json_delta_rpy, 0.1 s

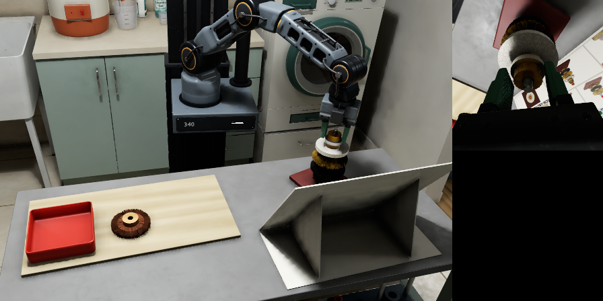R 518 334 184, -1 0 -100, 49 87 0, 46. Camera 1489 -114 814, -82 12 -57, 12 99 4

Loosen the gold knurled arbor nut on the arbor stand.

{"arm": {"position": {"x": 0.1, "y": -0.4, "z": 0.1}, "rotation": {"roll": 0.0, "pitch": 0.0, "yaw": -11.8}}}
